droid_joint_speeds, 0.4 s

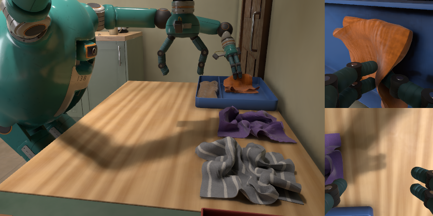R joints 146 71 -116 99 117 -75 -133, 531 -221 173, 1 0 -100, -100 -1 -1, 80, tips 0 -49 146, 12 48 147, -12 48 147. L joints 105 57 -86 43 134 -61 -92, 728 256 54, 26 -51 -82, 5 86 -52, 2, tips 0 10 143, 12 -10 145, -12 -10 145. Torso joints 371. Base. Camera 601 -978 318, -16 93 -32, 99 16 -1

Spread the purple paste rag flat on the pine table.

[0.00, 0.00, 0.00, 0.00, 0.00, 0.00, 0.00, 0.37, 0.000, 0.000, 0.000, 0.000, 0.000, 0.000, 0.000, 0.000, 0.000, 0.01, 0.02, 0.00, 0.04, -0.01, 0.00, 0.03, 0.81, 0.000, 0.013, 0.001, 0.000, -0.013, 0.000, 0.000, -0.013, 0.001, 0.000, 0.000, 0.000, 0.000]
